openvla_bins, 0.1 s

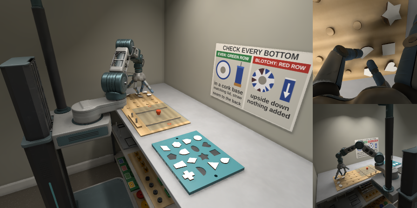R -138 -106 1483, 1 92 40, 51 -34 79, 20, tips 0 -19 157, 124 0 138, 0 20 157, -124 0 138. Base. Camera 558, -1 -92 -40

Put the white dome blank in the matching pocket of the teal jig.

128 134 130 128 128 128 32 128 128 128 128 128 128 128 128 128 128 128 128 128 128 128
